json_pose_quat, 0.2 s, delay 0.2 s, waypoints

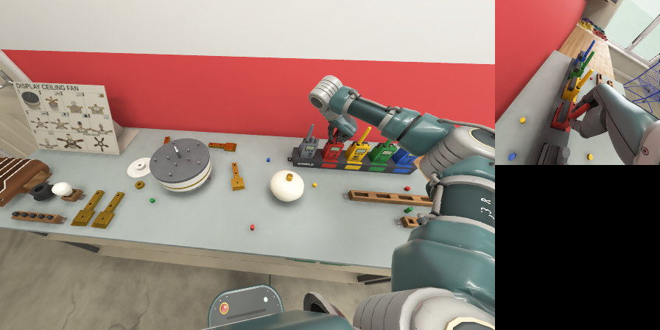R 558 -430 953, 15 -7 -99, -39 -92 0, 2, tips 14 34 124, 17 56 126, 6 45 63, -10 42 56, -22 42 51. Base. Head -9 50. Camera 129 -17 1380, 63 -10 -77, -16 -99 0
{"arm": {"position": [0.558, -0.430, 0.953], "rotation": [0.019, 0.977, -0.197, 0.083], "gripper": 0.002, "thumb": [0.014, 0.034, 0.124], "index": [0.017, 0.056, 0.126], "middle": [0.006, 0.045, 0.063], "ring": [-0.010, 0.042, 0.056], "little": [-0.022, 0.042, 0.051]}, "base": [0.000, 0.000, 0.000], "head": [-0.161, 0.874]}

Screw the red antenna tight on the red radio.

{"arm": {"position": [0.558, -0.429, 0.952], "rotation": [0.026, 0.941, -0.329, 0.077], "gripper": 0.000, "thumb": [0.019, 0.049, 0.120], "index": [0.019, 0.040, 0.120], "ring": [-0.011, 0.043, 0.056], "little": [-0.021, 0.041, 0.051]}}
